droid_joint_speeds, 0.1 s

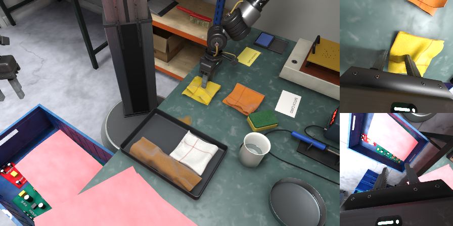R joints 65 64 -107 122 -55 -35 -38, 334 -383 210, 11 0 -99, 4 100 0, 45. L joints 22 48 -94 100 -22 -45 -27, 215 291 15, 6 -6 -100, 68 -73 9, 48. Torso joints 945. Base. Camera 898 -17 741, -60 13 -79, 21 98 0

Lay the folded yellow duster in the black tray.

[0.00, 0.00, 0.00, 0.02, -0.01, -0.01, 0.02, 0.59, -0.03, 0.03, -0.01, 0.00, 0.15, 0.06, -0.08, 0.60, 0.000, 0.000, 0.000, 0.00]
